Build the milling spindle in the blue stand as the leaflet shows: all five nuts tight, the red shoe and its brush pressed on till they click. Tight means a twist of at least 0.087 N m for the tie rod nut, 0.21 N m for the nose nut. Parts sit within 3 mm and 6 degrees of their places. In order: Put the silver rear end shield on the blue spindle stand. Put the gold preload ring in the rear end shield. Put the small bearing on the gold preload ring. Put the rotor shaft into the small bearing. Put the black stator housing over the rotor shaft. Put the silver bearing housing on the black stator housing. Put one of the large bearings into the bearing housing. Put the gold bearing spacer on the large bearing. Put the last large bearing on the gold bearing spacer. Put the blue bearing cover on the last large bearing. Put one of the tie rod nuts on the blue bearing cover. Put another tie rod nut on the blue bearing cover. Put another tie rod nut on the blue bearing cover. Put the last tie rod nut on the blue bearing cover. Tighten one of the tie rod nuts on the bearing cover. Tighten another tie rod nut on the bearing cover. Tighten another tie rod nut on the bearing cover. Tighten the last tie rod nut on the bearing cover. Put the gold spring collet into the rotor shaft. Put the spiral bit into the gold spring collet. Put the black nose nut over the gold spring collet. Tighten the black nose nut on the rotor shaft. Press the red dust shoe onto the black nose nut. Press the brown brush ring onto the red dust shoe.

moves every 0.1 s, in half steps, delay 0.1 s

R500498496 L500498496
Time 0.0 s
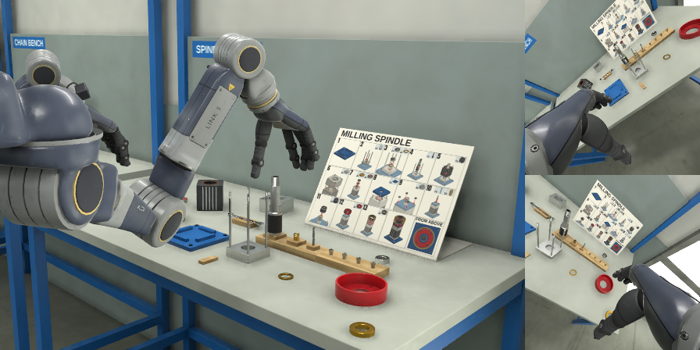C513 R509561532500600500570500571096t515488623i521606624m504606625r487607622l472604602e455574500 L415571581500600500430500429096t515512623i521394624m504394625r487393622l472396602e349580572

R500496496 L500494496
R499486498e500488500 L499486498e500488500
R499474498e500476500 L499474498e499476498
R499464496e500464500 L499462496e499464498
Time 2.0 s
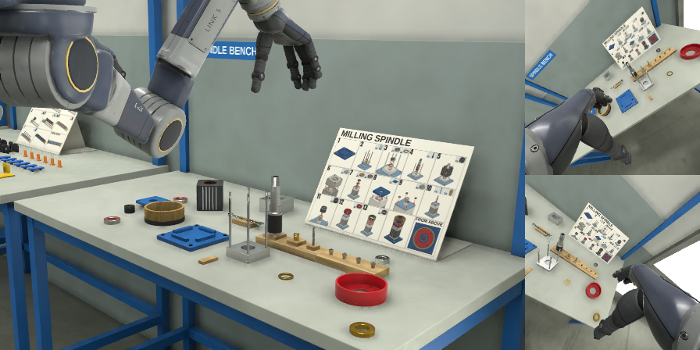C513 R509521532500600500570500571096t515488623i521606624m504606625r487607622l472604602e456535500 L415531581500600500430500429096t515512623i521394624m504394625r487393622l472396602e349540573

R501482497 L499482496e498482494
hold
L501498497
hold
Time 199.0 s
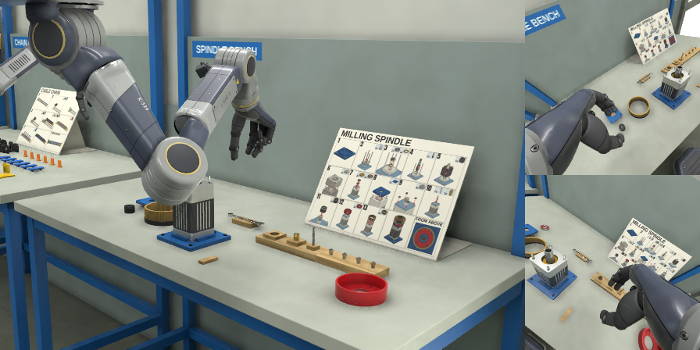C513 R495564588479597513555501583049t515515624i524579625m506579625r490540566l479540560e464556499 L384558690517594471414500449044t515482624i524424625m506424625r490460566l479461560e309552645

R555476420505492509500e503480467
R551478425505492509500e505480473
R542482442505494507500e508482482
R528488460504496505500e507486489
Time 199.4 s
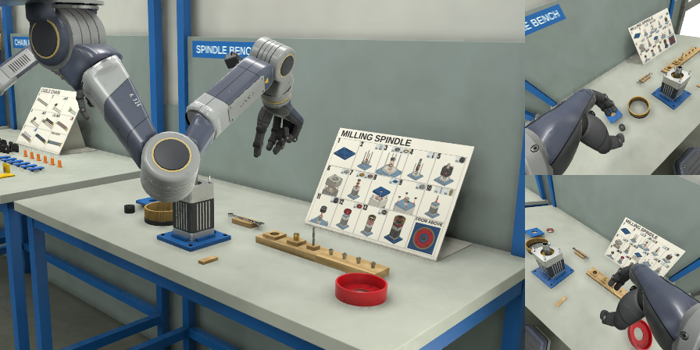C513 R506559572472595516550501587049t515515624i524579625m506579625r490540566l479540560e465552493 L384558690517594471414500449044t515482624i524424625m506424625r490460566l479461560e309552645

R513492478
hold
hold
hold
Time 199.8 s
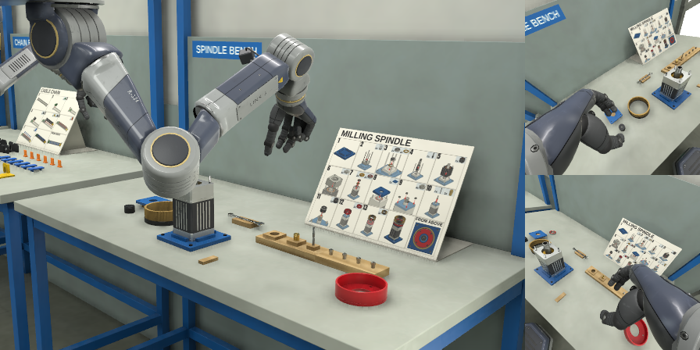C513 R509558568470594517549500587049t515515624i524579625m506579625r490540566l479540560e465551492 L384558690517594471414500449044t515482624i524424625m506424625r490460566l479461560e309552645

hold
hold
hold
R498502501
hold
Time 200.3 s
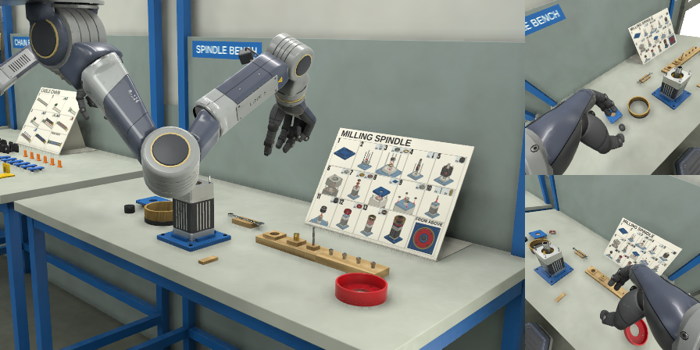C513 R509558568470594516549500587049t515515624i524579625m506579625r490540566l479540560e465551492 L384558690517594471414500449044t515482624i524424625m506424625r490460566l479461560e309552645

hold
hold
B503500500
B514500500
B527499500
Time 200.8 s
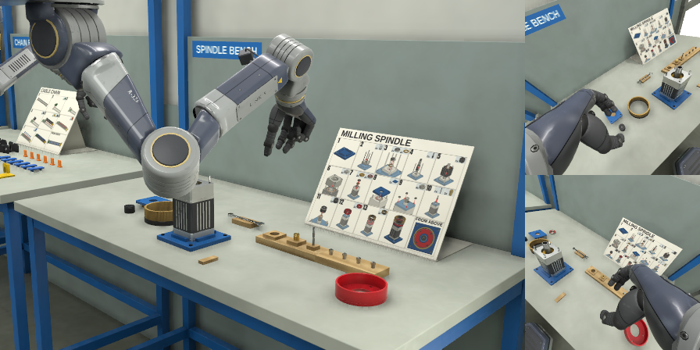C513 R509558569470594517549500587049t515515624i524579625m506579625r490540566l479540560e467552494 L384558691517594471414500449044t515482624i524424625m506424625r490460566l479461560e310552646

B536499501
L510506509498500501500 B539499501
B535499500
B523499500
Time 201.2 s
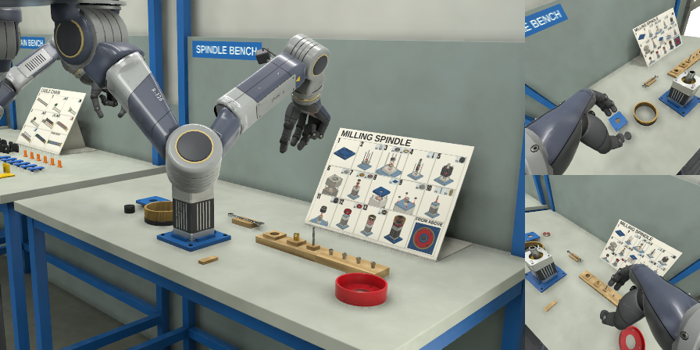C513 R521559581470594516549501587049t515515624i524579625m506579625r490540566l479540560e478551505 L396559702517594470414499449044t515482624i524424625m506424625r490460566l479461560e322552657

B509500500
hold
hold
hold
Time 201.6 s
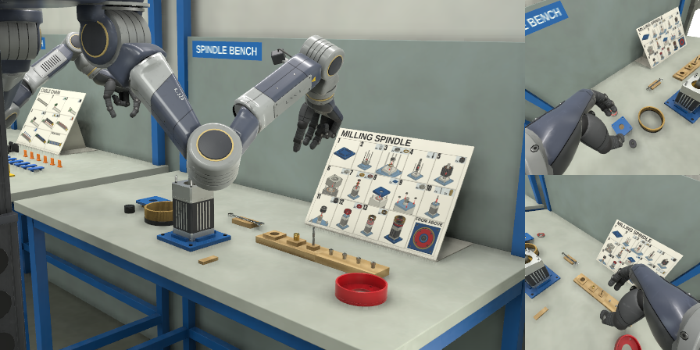C513 R524559583470594516549501587049t515515624i524579625m506579625r490540566l479540560e479552506 L398558705517594470414500449044t515482624i524424625m506424625r490460566l479461560e323552658

L509504507
hold
hold
hold
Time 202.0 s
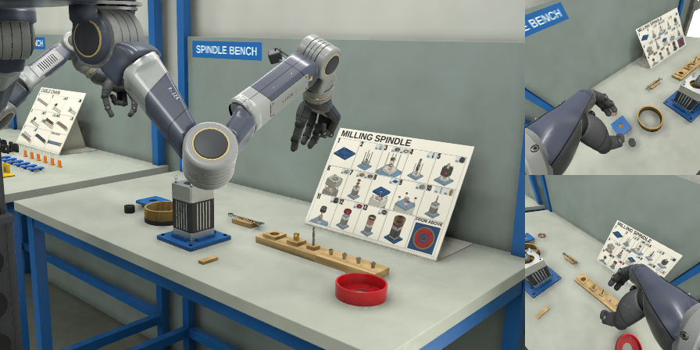C513 R524559584470594516549501587049t515515624i524579625m506579625r490540566l479540560e480551507 L399559705517594470414499449044t515482624i524424625m506424625r490460566l479461560e323552659

hold
hold
L512520508503496501500t500505500i500495500m500495500
L529544519504490505500t500508500i500492500m500492500
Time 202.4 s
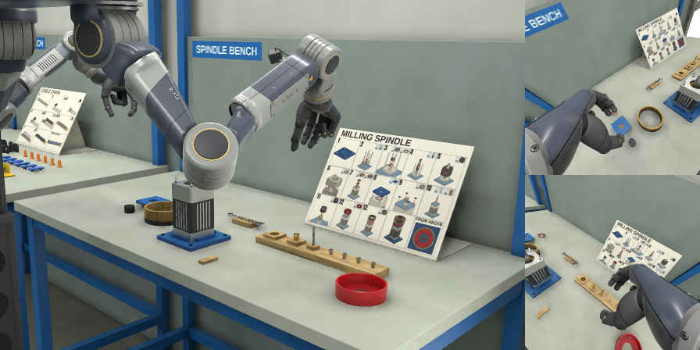C513 R523558583470594517549500587049t515515624i524579625m506579625r490540566l479540560e480552506 L398558704517594471414500448044t515482624i524424625m506424625r490460566l479461560e324553659

L540564526507486508500
L544574531510482509500
L547580534510480509500
L549582533510480509500e530516500
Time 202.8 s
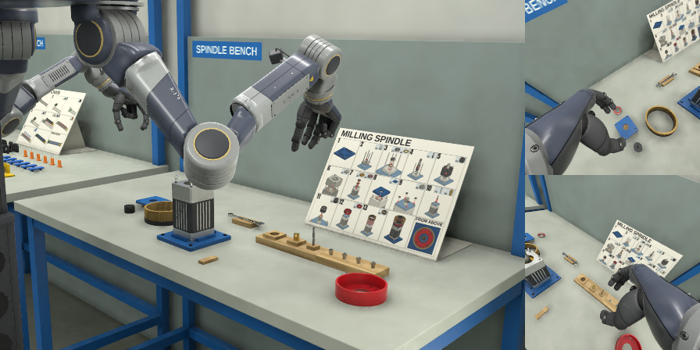C513 R524559583470594516549501587049t515515624i524579625m506579625r490540566l479540560e480552506 L407573711515596477421498439059t515490624i524416625m506416625r490460566l479461560e330557658

L549584533512480508500e531512503
L547584536512480510500
L550584537512478510500
L552586536512478508500
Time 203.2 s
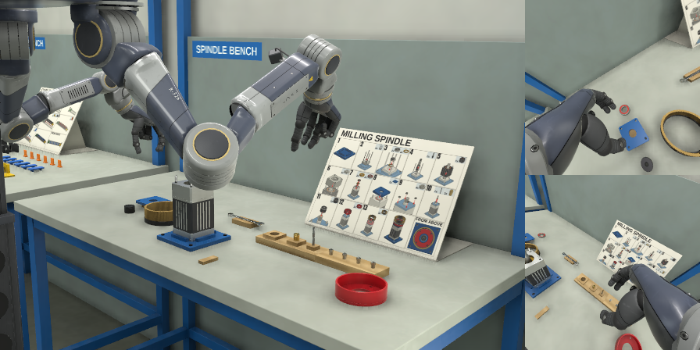C513 R524558583470594516549500587049t515515624i524579625m506579625r490540566l479540560e480552506 L418592719510599486431497428059t515490624i524416625m506416625r490460566l479461560e338559659

L549584535512480508500
L549582533512480508500
L547580534512480508500
L544574531509482507500e563488521
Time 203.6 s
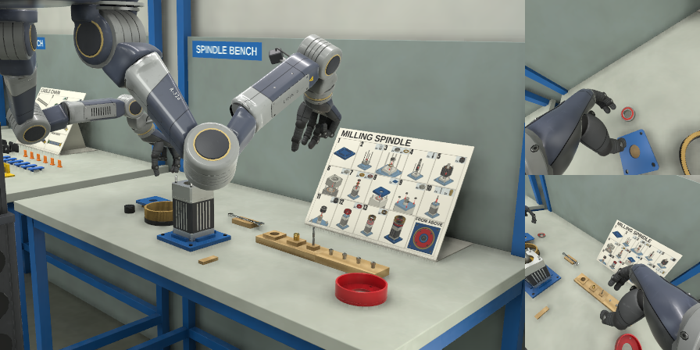C513 R524559583470594516549500587049t515515624i524579625m506579625r490540566l479540560e480552506 L429611727504600494443498418059t515490624i524416625m506416625r490460566l479461560e350560662

L535556525508486505500e556486518
L522538519508488504500e545490511
L510520509
hold
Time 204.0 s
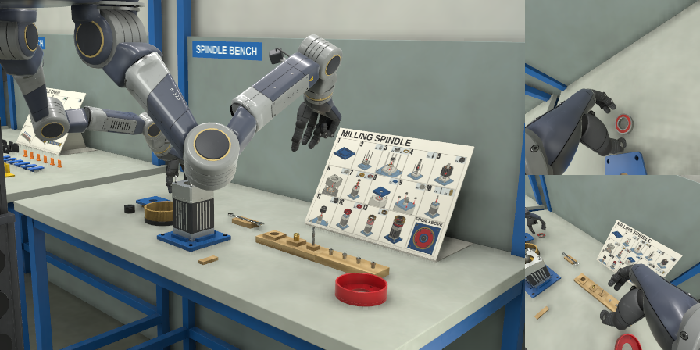C513 R524559583470594516549500587049t515515624i524579625m506579625r490540566l479540560e480552506 L436622732500600499451499413059t515490624i524416625m506416625r490460566l479461560e359558664

hold
hold
hold
hold
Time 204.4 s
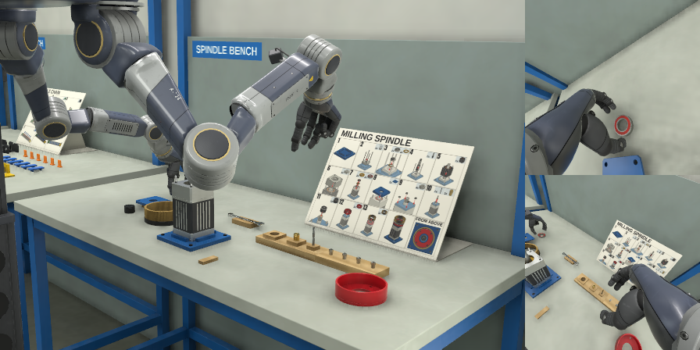C513 R524559583470594516549500587049t515515624i524579625m506579625r490540566l479540560e480552506 L436622733500600500451500413059t515490624i524416625m506416625r490460566l479461560e359558664

L502500499
hold
hold
L497498499
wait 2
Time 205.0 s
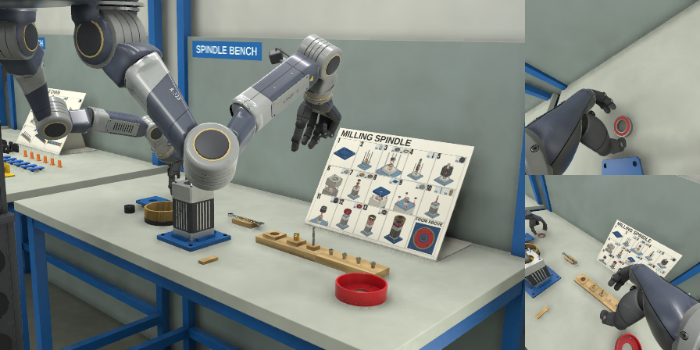C513 R524559583470594516549500587049t515515624i524579625m506579625r490540566l479540560e480552506 L436623733500600500451500413059t515490624i524416625m506416625r490460566l479461560e360557664

L497516499
L497534499501500502500
L497536497
L497526499
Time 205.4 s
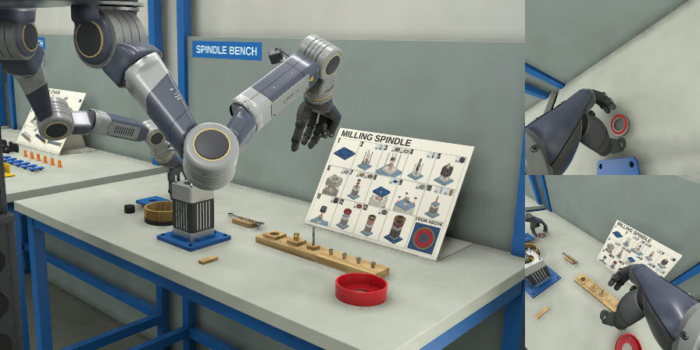C513 R524559583470594516549500587049t515515624i524579625m506579625r490540566l479540560e480552506 L436627733499600500451500413059t515490624i524416625m506416625r490460566l479461560e361558664

L497514499
hold
hold
Lt500494500i500505500m500504500
L497498499m500505500
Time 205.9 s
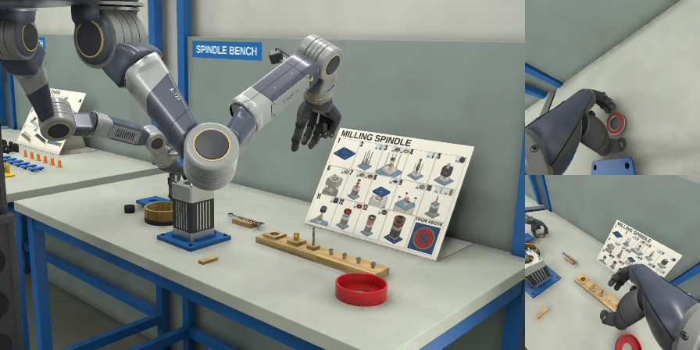C513 R524559583470594516549500587049t515515624i524579625m506579625r490540566l479540560e480552506 L436630733499600500451500413059t515490624i524416625m506416625r490460566l479461560e363558663

Lt500494500i500505500m500505500
Lt500495500i500505500m500505500
Li500505500m500505500
Lt500497500i500505500m500505500
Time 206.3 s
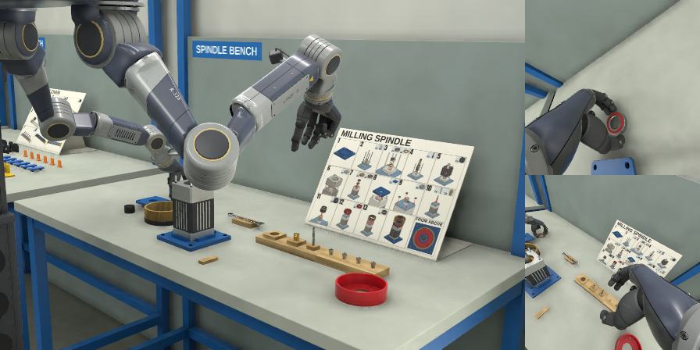C513 R524559583470594516549500587049t515515624i524579625m506579625r490540566l479540560e480552506 L436630733499600500451500413047t515484624i524422625m506422625r490460566l479461560e363558663

Lt500497500i500499500m500505500
Lt500501500i500499500m500505500
Lt500496500i500502500m500501500
Lt501491499i500505500m500503499r500500497l500500498
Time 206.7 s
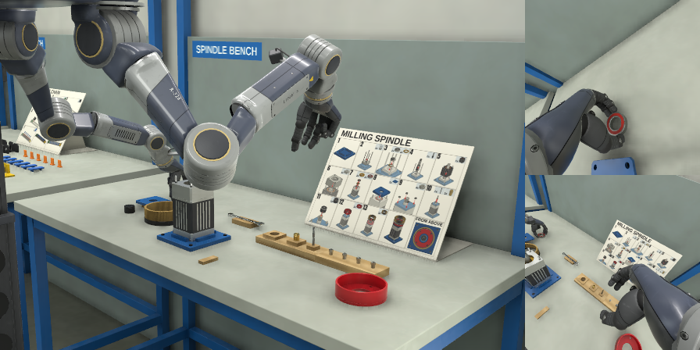C513 R524559583470594516549500587049t515515624i524579625m506579625r490540566l479540560e480552506 L436630733499600500451500413043t515483624i524424625m506426626r490460566l479461560e363558663

Lt501485498i499507499m500505498l501500497
Lt501487498r500500497
Lt501486498i499508499m500507498r500500497l501499497
Lr500500497
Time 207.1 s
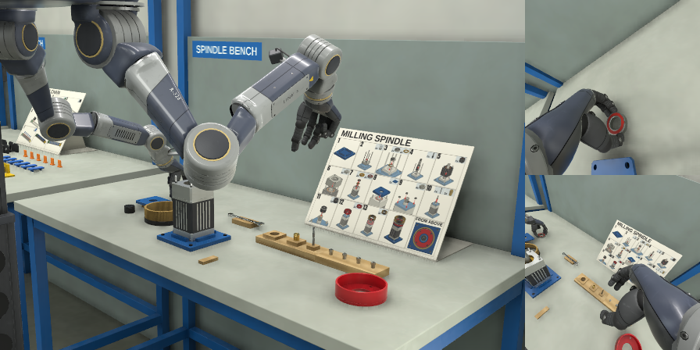C513 R524559583470594516549500587049t515515624i524579625m506579625r490540566l479540560e480552506 L436630733499600500451500413040t515481624i524426625m506426625r490460562l479461556e363558663

Ll500500498
L497496499r500500497l500500498
L497484499
L497468499t500486497r500499497l500499498
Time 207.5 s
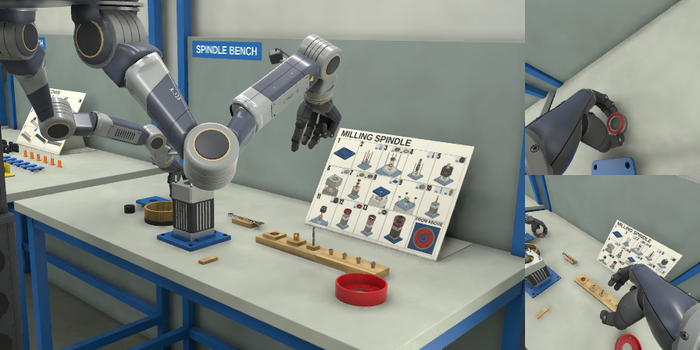C513 R524559583470594516549500587049t515515624i524579625m506579625r490540566l479540560e480552506 L436629733499600500451500413040t515481625i524426626m506426625r490460559l479460554e362558663

L497462499
L497464499
L499476498i499507499r500499499l500499498
hold
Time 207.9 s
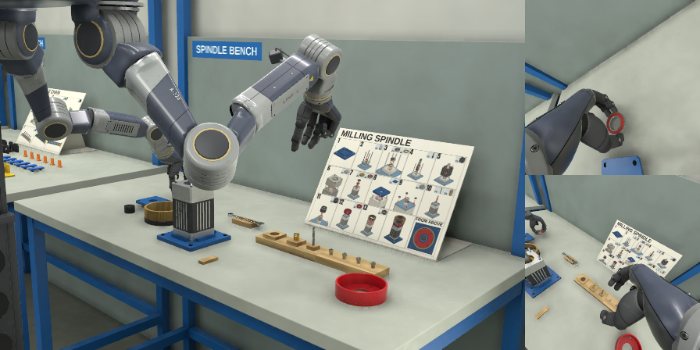C513 R524559583470594516549500587049t515515624i524579625m506579625r490540566l479540560e480552506 L436622732500600500451500413040t515481624i524426626m506426625r490459557l478459552e360558664

hold
Lt501487498r499499499
L499496496
L502486478500502500500
L507474457
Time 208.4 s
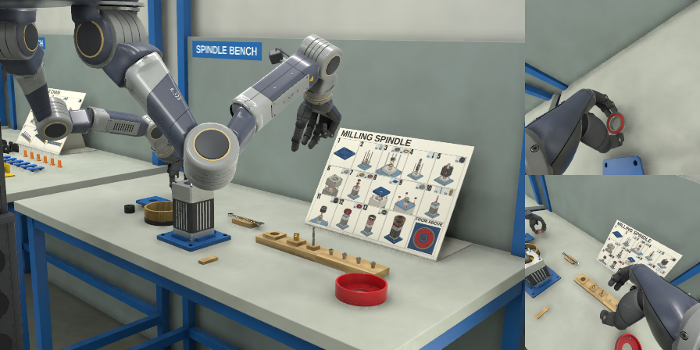C513 R524559583470594516549500587049t515515624i524579625m506579625r490540566l479540560e480552506 L436621732499600500451500413040t515481624i524426626m506426625r490458556l478459551e359559663

L512462436500504500500e479514484
L515454422500508500500e478514482
L517452415500508500500e483516478
L518450412498506501500e490516480
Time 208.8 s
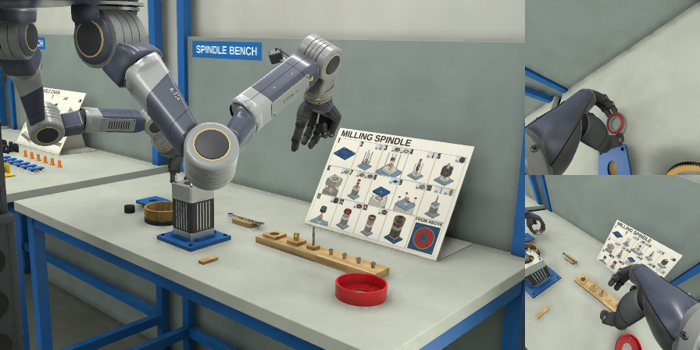C513 R524558583470594516549500587049t515515624i524579625m506579625r490540566l479540560e480552506 L439614720500600501448500415040t515481624i524426626m506426625r490458556l478459551e355561660

L520450411498506501500e496514484
L520450411500508500500e501510487
L519450409500508500500
L518448410498508501500
